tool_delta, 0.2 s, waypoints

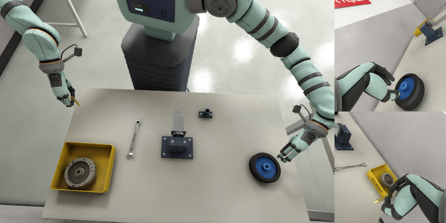R -324 534 299, -1 100 0, 13 0 -99, 3, tips 15 27 90, 16 48 92, 6 38 53. L 416 628 135, -29 91 -30, 62 42 66, 23, tips 13 -22 105, 18 -57 105, 3 -57 105. Base. Camera 720, 1 90 43, 100 -1 0

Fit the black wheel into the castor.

R500500500500500500497t501506498i501494497m500500500 L501511525499500500499t500500499i499501500m500500500 B500500500
